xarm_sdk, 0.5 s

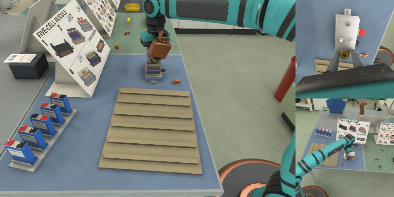R 506 -505 98, 0 0 -100, -98 -20 0, 35. Base. Camera 645 271 541, -11 -75 -65, -99 13 2
arm.set_servo_cartesian([505.7, -504.8, 97.7, 179.9, 0.0, -78.2])
arm.set_gripper_position(274)
base.move(0.0, 0.0, 0.0)

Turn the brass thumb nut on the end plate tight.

arm.set_servo_cartesian([505.4, -504.7, 98.0, 179.8, 0.1, -105.1])
arm.set_gripper_position(150)
